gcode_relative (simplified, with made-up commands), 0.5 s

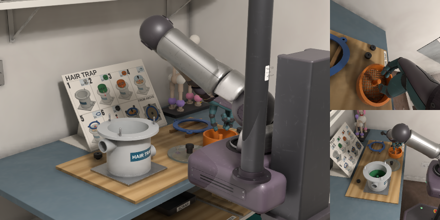R 443 -307 84, 0 0 -100, -32 -95 0, 26, tips 15 27 124, 24 68 125, 6 67 125, -10 40 66, -21 39 59. Base. Camera -712 1014 685, 71 -64 -29, -67 -74 0

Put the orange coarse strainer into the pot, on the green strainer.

G91 G1 X1.3 Y0.8 Z-28.1 A0.0 B0.0 C0.0 S33.6
M100 (thumb) -0.1 -3.8 0.0
M100 (index) -0.1 3.6 -0.1
M100 (middle) 0.0 3.6 -0.1
